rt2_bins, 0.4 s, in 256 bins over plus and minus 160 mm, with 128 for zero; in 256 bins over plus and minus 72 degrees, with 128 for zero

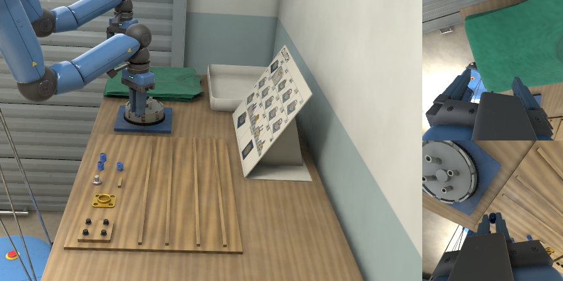R 478 -80 102, 0 -1 -100, 41 -91 0, 17. L 553 352 137, 0 0 -100, 72 -70 0, 94. Base. Camera 43 -1519 777, 38 80 -46, 91 -40 7

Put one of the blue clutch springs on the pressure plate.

0 165 185 143 128 128 128 255 128 128 128 128 128 128 0 128 128 128
